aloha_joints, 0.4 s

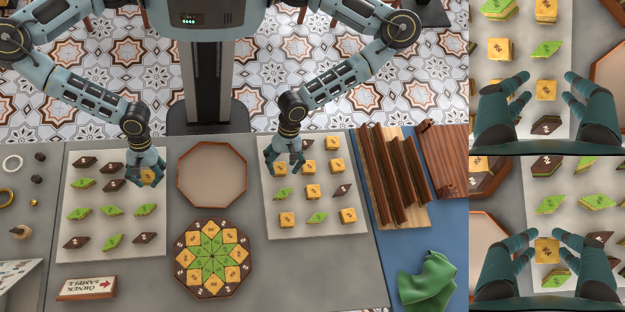R joints 95 51 -125 121 -130 59 -1, 458 -194 842, 39 -2 -92, -7 -100 -1, 19, tips 19 -20 129, 19 15 128, -19 27 131, -19 -27 131. L joints 90 60 -121 126 -135 60 -7, 435 212 837, 39 0 -92, 0 -100 0, 51, tips 19 34 131, 19 -33 131, -19 -33 131, -19 33 131. Torso joints 704. Base. Camera 823 -18 1808, -40 8 -91, 7 100 6
[1.565, 1.040, -2.109, 2.193, -2.356, 1.039, -0.128, 0.45, 0.019, 0.034, 0.131, 0.019, -0.033, 0.131, -0.019, -0.033, 0.131, -0.019, 0.033, 0.131, 1.664, 0.888, -2.176, 2.103, -2.264, 1.023, -0.019, 0.17, 0.019, -0.020, 0.129, 0.019, 0.015, 0.128, -0.019, 0.027, 0.131, -0.019, -0.027, 0.131, 0.704, 0.000, 0.000, 0.000]

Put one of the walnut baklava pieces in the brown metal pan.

[1.564, 1.040, -2.109, 2.193, -2.356, 1.039, -0.128, 0.46, 0.019, 0.033, 0.131, 0.019, -0.033, 0.131, -0.019, -0.033, 0.131, -0.019, 0.034, 0.131, 1.609, 0.616, -2.094, 2.184, -2.274, 1.227, 0.297, 0.17, 0.019, -0.020, 0.129, 0.019, 0.014, 0.128, -0.019, 0.015, 0.128, -0.019, -0.014, 0.128, 0.704, 0.000, 0.000, 0.000]
